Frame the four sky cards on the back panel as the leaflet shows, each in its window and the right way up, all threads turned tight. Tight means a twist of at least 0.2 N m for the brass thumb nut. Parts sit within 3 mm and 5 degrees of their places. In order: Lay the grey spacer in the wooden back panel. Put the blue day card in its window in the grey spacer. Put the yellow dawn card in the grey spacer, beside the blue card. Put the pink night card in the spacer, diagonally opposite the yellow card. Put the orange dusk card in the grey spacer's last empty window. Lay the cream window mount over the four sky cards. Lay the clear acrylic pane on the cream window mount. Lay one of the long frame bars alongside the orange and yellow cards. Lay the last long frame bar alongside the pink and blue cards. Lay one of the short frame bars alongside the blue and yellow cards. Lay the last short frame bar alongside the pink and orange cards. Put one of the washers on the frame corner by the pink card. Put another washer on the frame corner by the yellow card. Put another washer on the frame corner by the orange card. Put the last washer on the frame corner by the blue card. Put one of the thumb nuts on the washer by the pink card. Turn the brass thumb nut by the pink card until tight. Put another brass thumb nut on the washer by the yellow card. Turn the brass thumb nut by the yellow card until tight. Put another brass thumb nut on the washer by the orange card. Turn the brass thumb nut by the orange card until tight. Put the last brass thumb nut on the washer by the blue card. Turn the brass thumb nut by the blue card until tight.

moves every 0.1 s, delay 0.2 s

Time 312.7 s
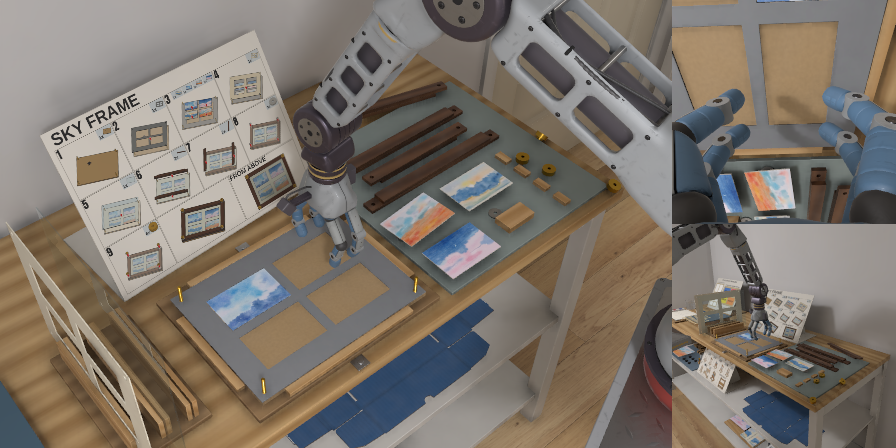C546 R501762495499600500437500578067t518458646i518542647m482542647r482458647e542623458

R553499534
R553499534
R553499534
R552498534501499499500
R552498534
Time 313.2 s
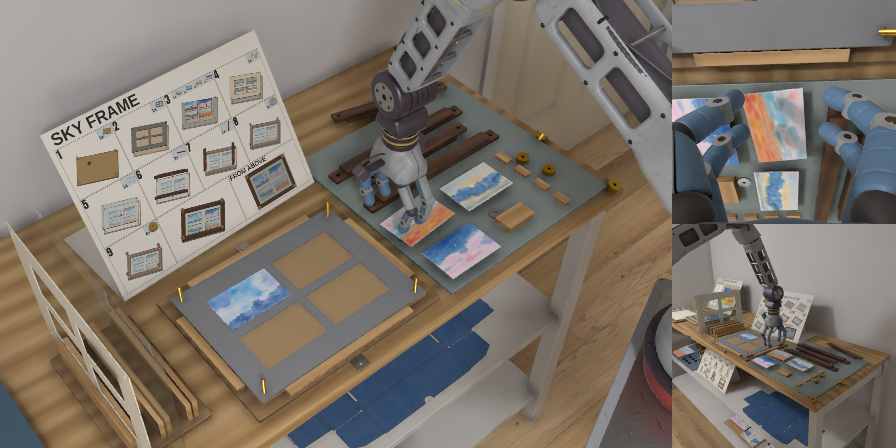C546 R530761513499600500437500578067t518458646i518542647m482542647r482458647e559619472

R552499534
R552499534
R548499531
R538499524
R525500516
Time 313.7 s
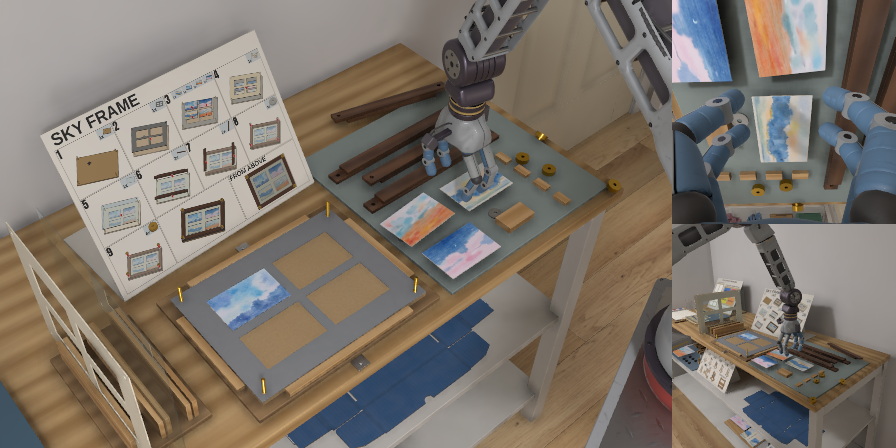C546 R555761530500600500436499577067t518458646i518542647m482542647r482458647e577619482

R512500508
R504500503
hold
hold
R499510501
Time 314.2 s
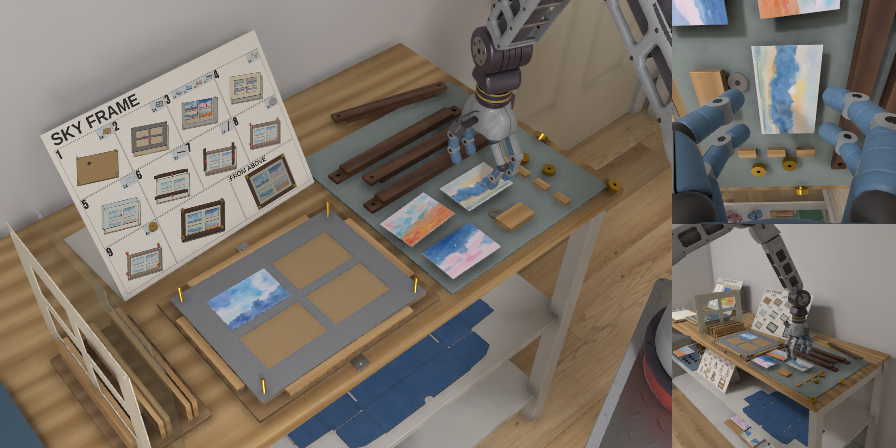C546 R567760537500600500436500577067t518458646i518542647m482542647r482458647e585620486

R498519503
R498522503
R499517502500501500500
R499514501
R500512500500500500500
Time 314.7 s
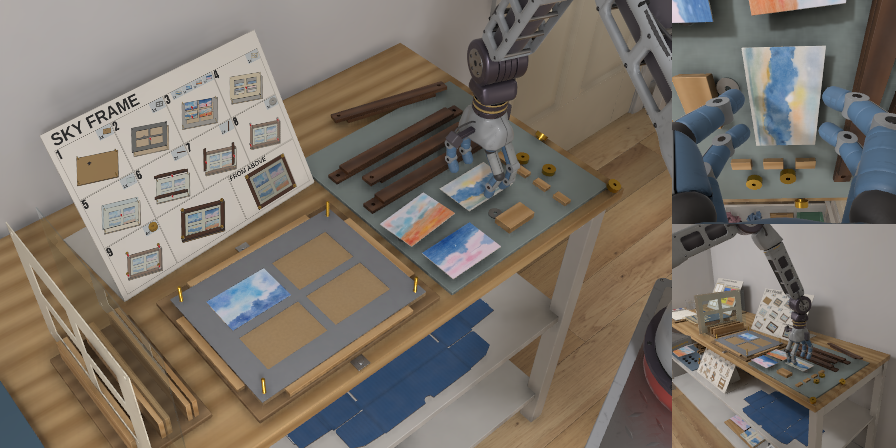C546 R567768538500600500437500577067t518458646i518542647m482542647r482458647e584625489

R500507500
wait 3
Ri500497500m500496500
Ri500495500m500495500
Ri500499500m500499500
Rt500504500i500496500m500496500r500506500
Rt500507499i500492499m500492499r500511499
Ri500491499r500510499
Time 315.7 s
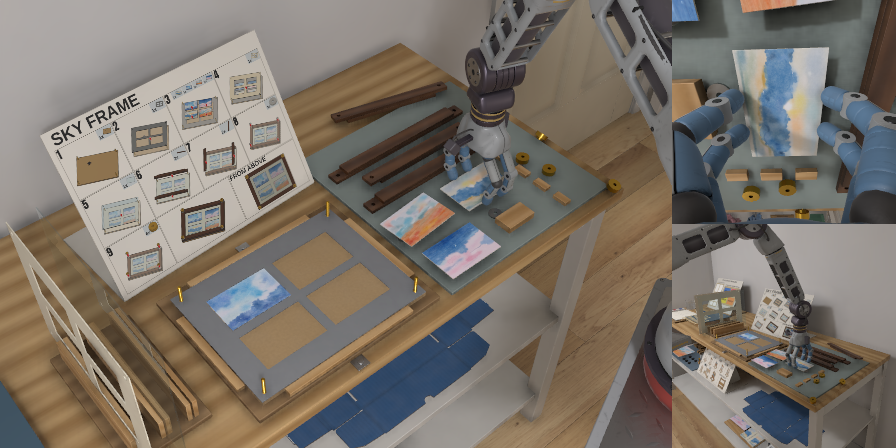C546 R566771539500600500437500578066t518458646i518540647m482540647r482458647e583629490

Rt500508500i500490499m500490499r500510499
Rt500506500i500490499m500490499r500511499
R500501499
Ri500491499
hold
R500501500
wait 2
R495495494
R488489487
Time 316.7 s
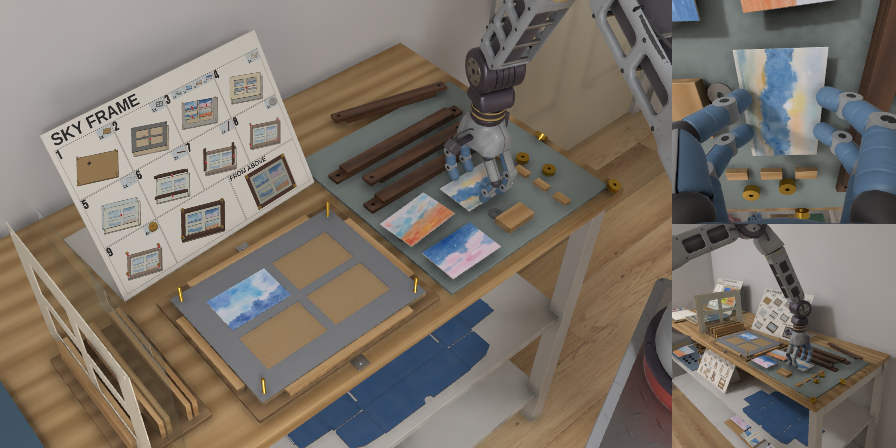C546 R566771539500600500437500578055t518465646i518536646m482536646r482462646e583629490

R476486476
R465488466
R459489460
R459490459
R459490459
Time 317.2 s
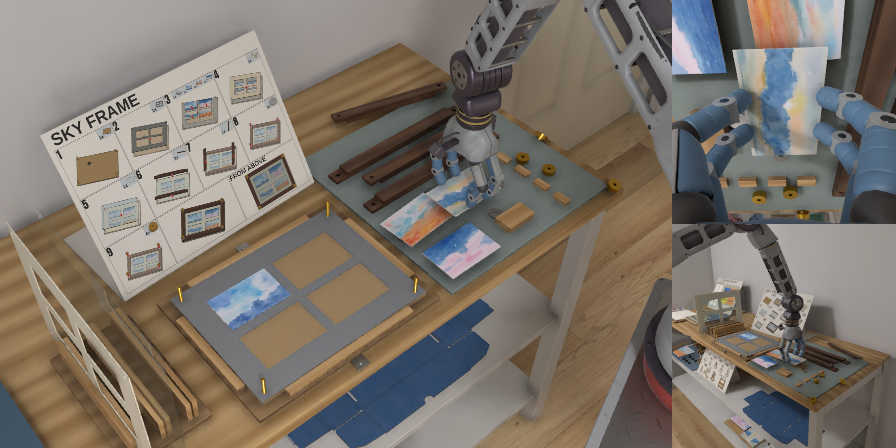C546 R557766529500600501437500578055t518465646i518536646m482536646r482462646e577622484

R459490459
R458491459
R458491459
R459494459
R459497459
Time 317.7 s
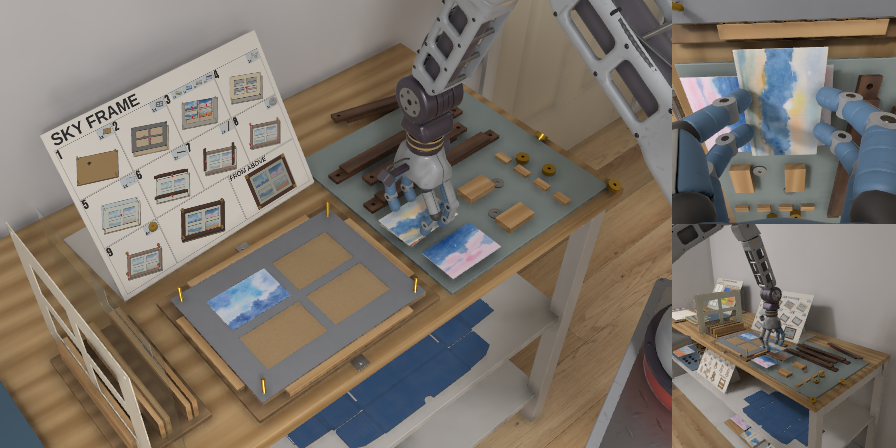C546 R534761507500600501437500578055t518465646i518536646m482536646r482462646e561615471

R458501459
R459504459
R459508459
R459511459
R459513459
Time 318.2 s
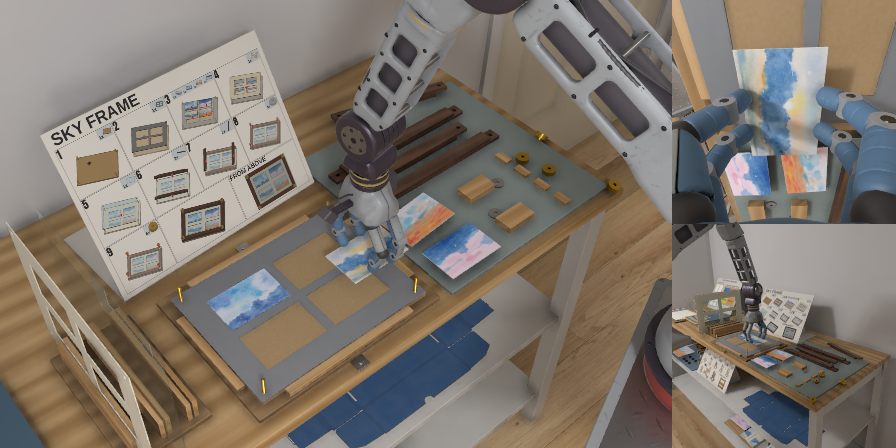C546 R514760487501600501437500578055t518465646i518536646m482536646r482462646e546614456

R459512460
R461512461
R463511464
R472509472
R481506481
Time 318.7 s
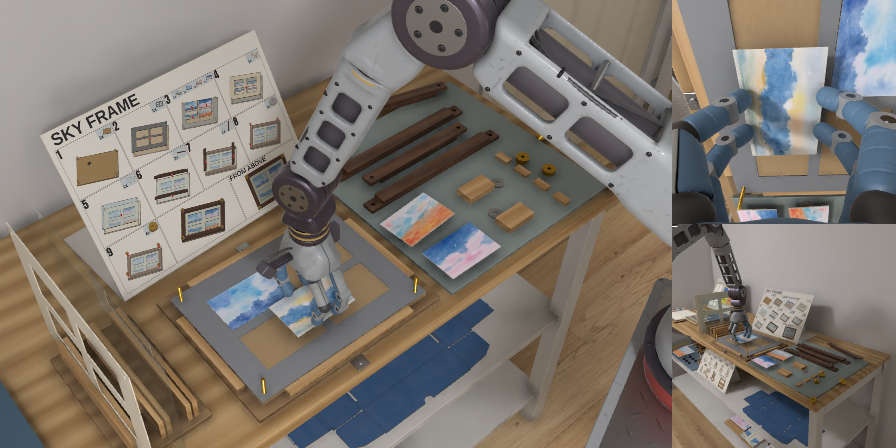C546 R490766463501600501437500578055t518465646i518536646m482536646r482462646e531621441

R491503491
hold
R500500500
hold
hold
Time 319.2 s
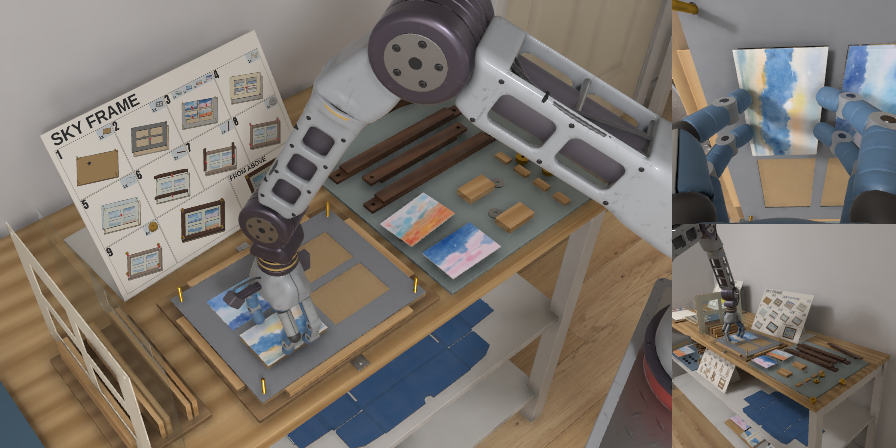C546 R481769454500600500437500578055t518465646i518536646m482536646r482462646e526625435

R500504501
R499507502
hold
R500502500
R500500500
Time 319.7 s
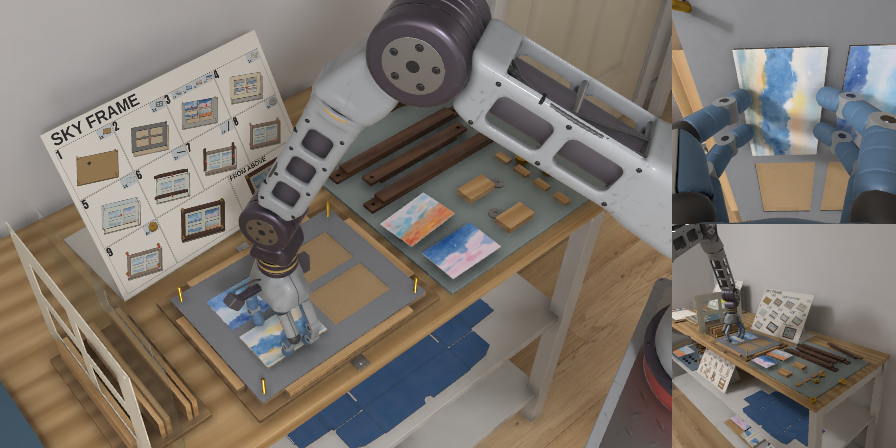C546 R481771454500600500437500578055t518465646i518536646m482536646r482462646e526627436

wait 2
Rt500504499i500492499m500492499r500509499
Rt500499500i500498500m500497500r500504500
Rt500495500i500504500m500504500r500498500
Rt500494500i500506500m500506500r500496500
Ri500506500m500506500
hold
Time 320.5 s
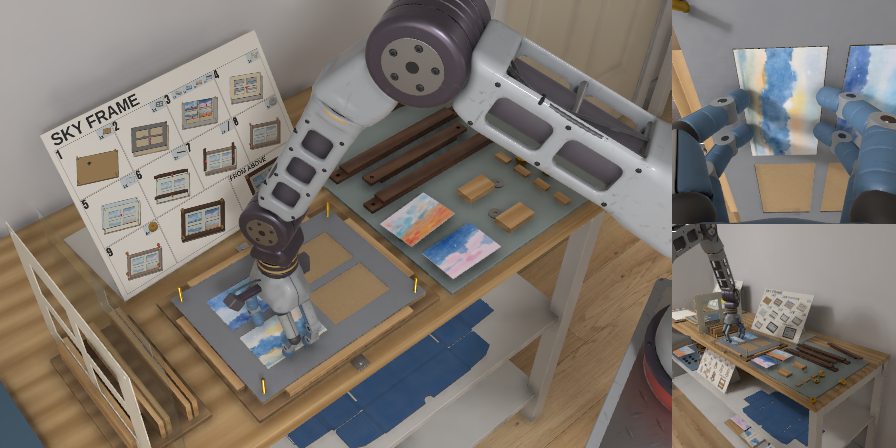C546 R481771454500600500437500578057t518463646i518536646m482536647r482462647e526627436

hold
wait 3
R500495500
R500487500
R500482500
R500482500
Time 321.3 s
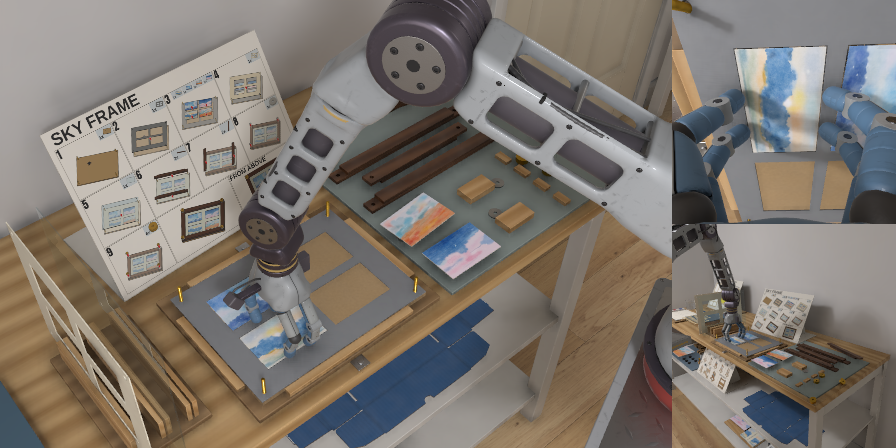C546 R481770454500600500437500578067t518459646i518542646m482542647r482458647e526626436

R500487500
hold
R500499500
hold
hold
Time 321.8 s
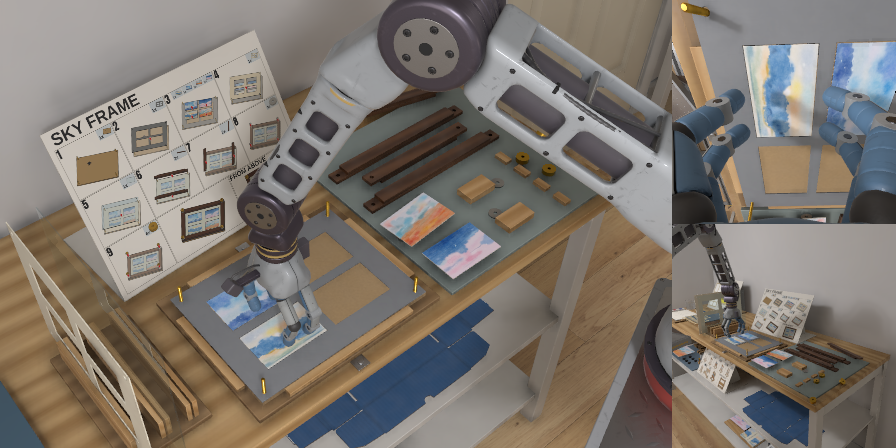C546 R481763454500600500437500578067t518459646i518542646m482542647r482458647e528621435

R511500506
R523499513
R536498521
R545498526
R550498530
R551498530
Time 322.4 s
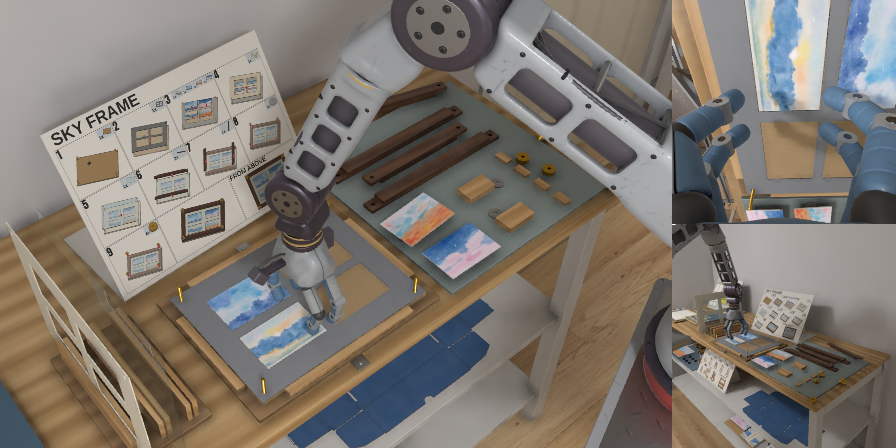C546 R492763461500600500437500578067t518459646i518542646m482542647r482458647e532618439

R551498530
R552498529
R551498529
R551498529
R551498530
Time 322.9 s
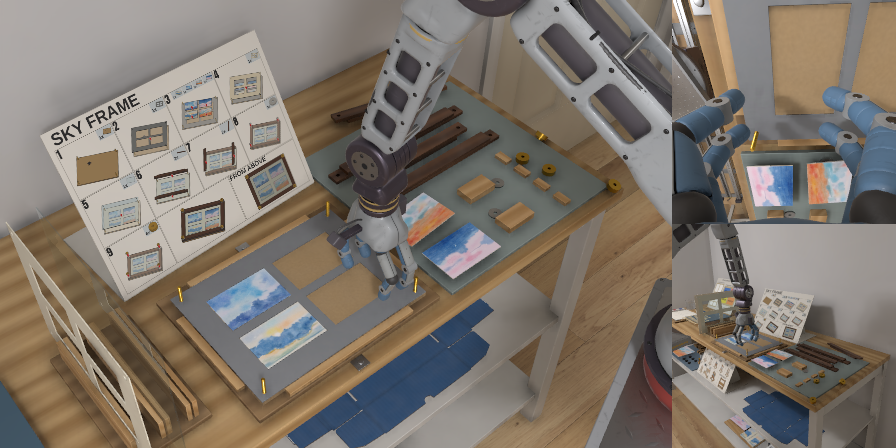C546 R520762477500600500437500578067t518459646i518542646m482542647r482458647e546611453

R551498529
R549499528
R546499526
R536498521
R524499514
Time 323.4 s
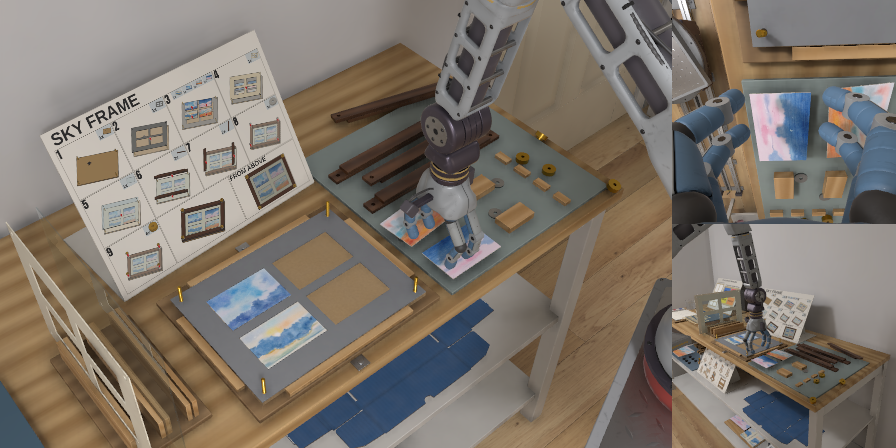C546 R547761492500600500437500578067t518459646i518542646m482542647r482458647e563608467

R511500507
R504500502500499500500
hold
hold
R499510502
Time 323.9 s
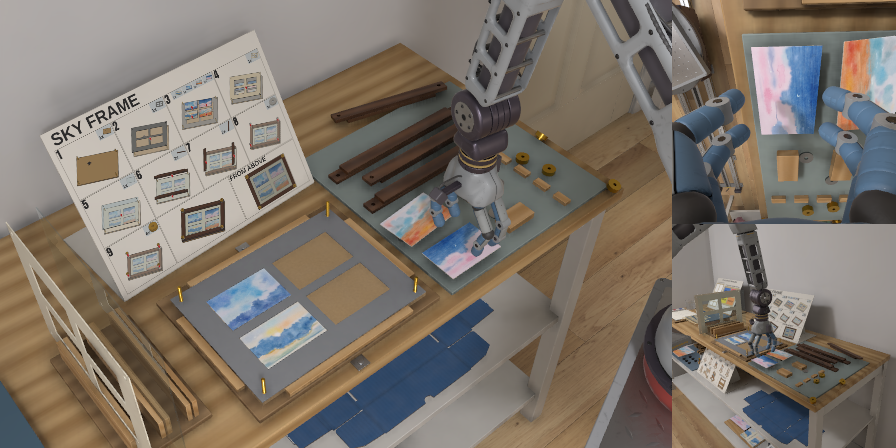C546 R556760498500600500436500577067t518459646i518542646m482542647r482458647e572608472

R498519503500501500500
R499522503
R499518502
R500515501
R500512500
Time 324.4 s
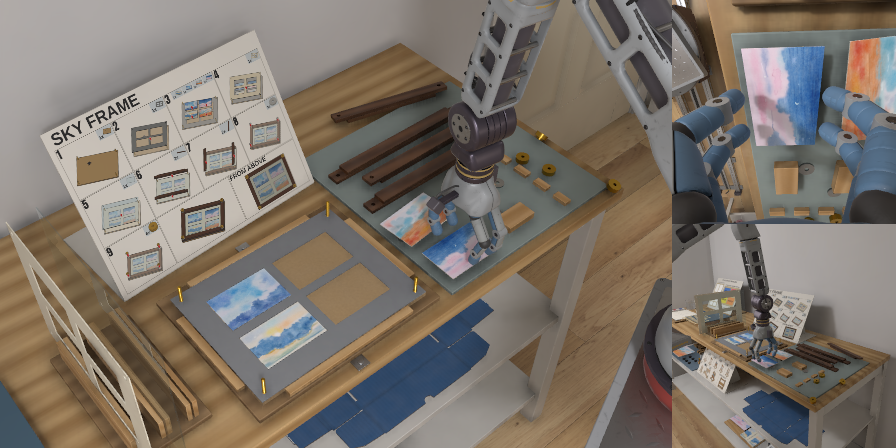C546 R556768499500600500437500578067t518459646i518542646m482542647r482458647e570613475

R500506500
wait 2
Ri500496500m500496500
Ri500495500m500495500
Ri500495500
Rt500503500i500497500r500504500
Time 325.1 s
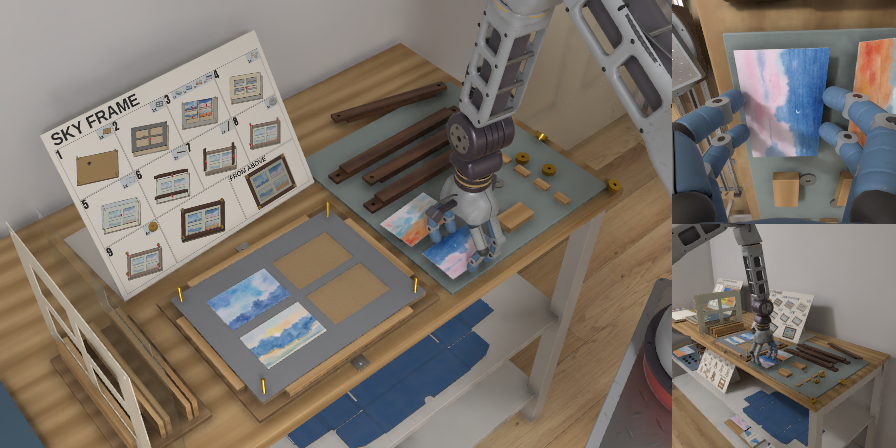C546 R555771499500600500437500578067t518458646i518541646m482542647r482458647e569617477

Rt500507500i500492499m500492499r500510499
hold
Rt500508499i500490499m500490499r500511499
R500501500t500506499i500490499m500491499r500510499
hold
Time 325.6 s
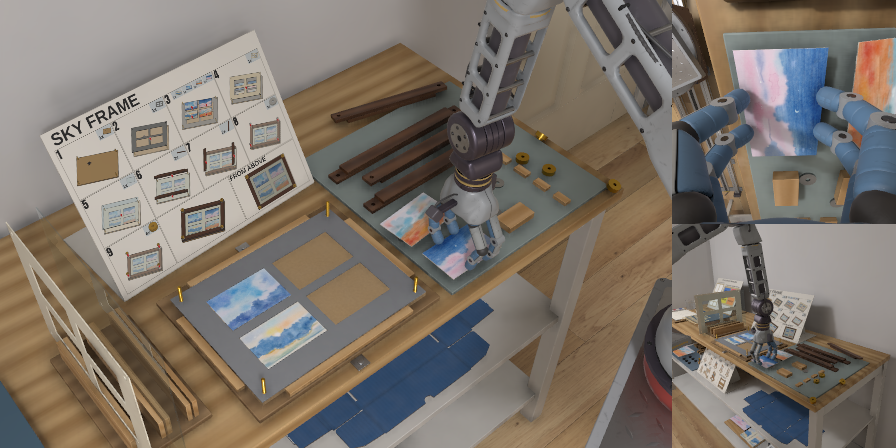C546 R555771499500600500437500578056t518464646i518536646m482536646r482462646e569617477

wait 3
R491494499
R479487498
R461485497
R447487496
R438490495
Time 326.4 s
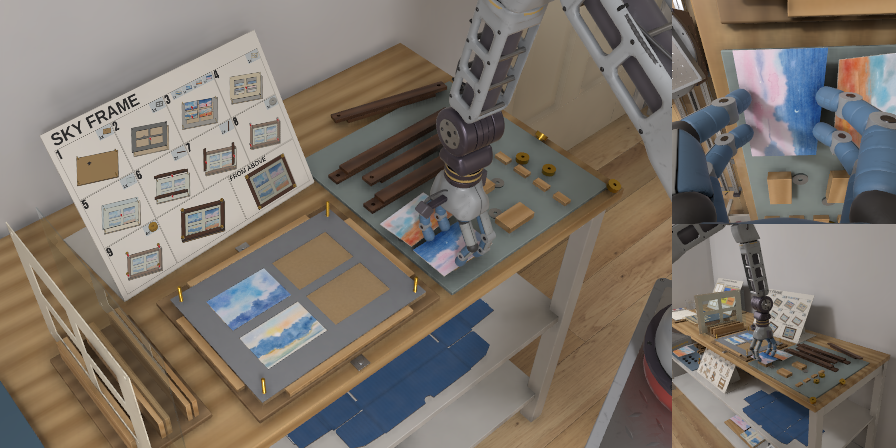C546 R549768498500600500437500578055t518464646i518536646m482536646r482462646e567615475

R437493494
R437498494
R438503495
R439509495
R443512495
